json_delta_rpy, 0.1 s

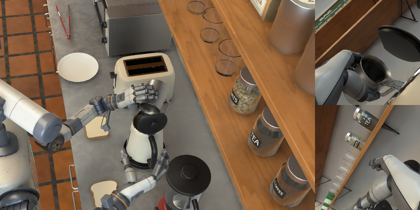R 408 -73 544, 26 95 18, 96 -27 3, 96, tips 15 -12 123, 21 106 124, 4 106 125, -13 107 122, -28 104 102. L 555 315 281, 98 -12 -15, -11 30 -95, 74, tips 16 -3 124, 20 -91 125, 3 -92 125, -13 -92 121, -27 -87 109. Camera 186 -705 1569, 23 60 -77, 96 -26 9

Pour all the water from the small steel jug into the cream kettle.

{"left": {"position": {"x": -0.9, "y": -2.0, "z": 0.1}, "rotation": {"roll": 2.4, "pitch": -1.3, "yaw": 0.0}, "grip": 0.61}}
